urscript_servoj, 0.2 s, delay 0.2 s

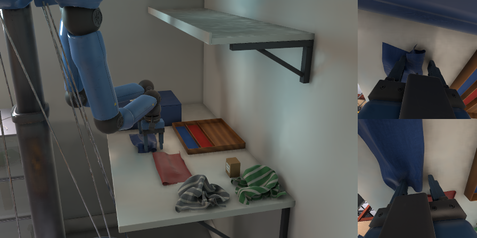R joints -49 8 86 0 -94 -37, 349 92 19, 0 0 -100, 100 -8 0, 56. L joints 10 -11 106 0 -96 75, 363 269 18, 0 0 -100, 100 -8 0, 60. Torso joints 746. Base. Camera 14 -1373 709, 28 89 -35, 95 -30 -1
servoj([-0.8527, 0.1456, 1.4945, -0.0012, -1.6407, -0.6413]) # right
rq_move(103) # right
servoj([0.1812, -0.1873, 1.8562, -0.0045, -1.6709, 1.3122]) # left
rq_move(91) # left
set_torso([0.746])
set_base([0.000, 0.000, 0.0000])

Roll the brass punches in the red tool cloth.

servoj([-0.8502, 0.1445, 1.5814, -0.0012, -1.7265, -0.6438]) # right
servoj([0.1687, -0.1879, 1.9434, -0.0043, -1.7568, 1.3251]) # left
rq_move(83) # left
set_base([0.000, 0.000, 0.0002])
